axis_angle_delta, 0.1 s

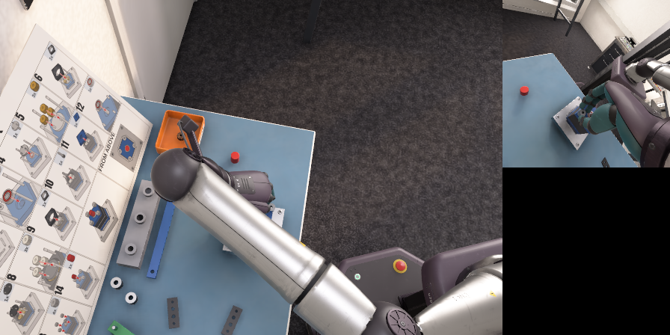R 473 -276 113, -1 0 -100, -100 2 1, 12, tips 14 33 124, 24 60 126, 6 59 125, -10 43 56, -22 42 51. Base. Camera 584 14 925, -15 -40 -91, -97 24 6

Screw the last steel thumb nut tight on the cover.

position: 0.0 -0.1 1.0; rotation: 0.02 -0.03 1.00 15.8; gripper: 1.5; thumb: 0.0 -0.1 0.0; index: 0.0 0.2 0.0; middle: 0.0 0.3 0.0; ring: 0.0 0.0 0.1; little: 0.1 -0.1 0.1
base: 0.0 0.0 0.0
